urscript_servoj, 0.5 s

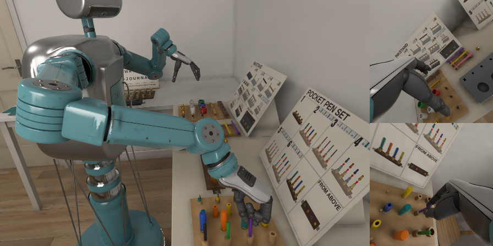R joints 102 77 -114 95 -127 48 -113, 520 -515 75, 0 0 -100, 87 -49 0, 0, tips 15 36 125, 16 56 126, 6 43 74. L joints 52 48 -23 143 53 -115 56, 409 238 225, 0 0 -100, -100 0 0, 96, tips 15 12 123, 21 -106 124, 4 -106 125. Torso joints 284. Base. Camera 388 -909 492, 0 92 -40, 100 -3 -7
servoj([1.7743, 1.3469, -1.9873, 1.6546, -2.2174, 0.8423, -1.9793]) # right
rq_move(255) # right
set_thumb([0.015, 0.036, 0.125]) # right
set_index([0.016, 0.056, 0.126]) # right
set_middle([0.006, 0.043, 0.074]) # right
servoj([0.9063, 0.8372, -0.4086, 2.5033, 0.9224, -2.0068, 0.9830]) # left
rq_move(0) # left
set_thumb([0.015, 0.012, 0.123]) # left
set_index([0.021, -0.106, 0.124]) # left
set_middle([0.004, -0.106, 0.125]) # left
set_torso([0.284])
set_base([0.000, 0.000, 0.0000])

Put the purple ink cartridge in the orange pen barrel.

servoj([1.8911, 1.3811, -1.8807, 1.8467, -2.1656, 1.1066, -1.9835]) # right
rq_move(254) # right
set_thumb([0.017, 0.049, 0.120]) # right
set_index([0.018, 0.045, 0.121]) # right
set_middle([0.006, 0.044, 0.069]) # right
servoj([0.9057, 0.8378, -0.4082, 2.5028, 0.9224, -2.0060, 0.9824]) # left
